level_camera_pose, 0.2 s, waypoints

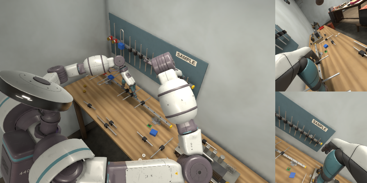R 199 706 784, 0 100 0, 73 0 68, 119, tips 21 -14 152, 30 130 154, 6 130 155. L -23 1058 1125, 4 100 -2, -73 4 68, 85, tips 21 14 152, 21 -129 153, 9 -54 93. Base. Camera 1211, 3 68 73, 100 -4 0
R550677446500600500573500568119t500500500i500500500m500500500 L494765531504600498427504568085t500500500i500500500m500500500 B500500500

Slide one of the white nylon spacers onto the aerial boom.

L495765528504600498428504569073t500490502i500507502m499499500
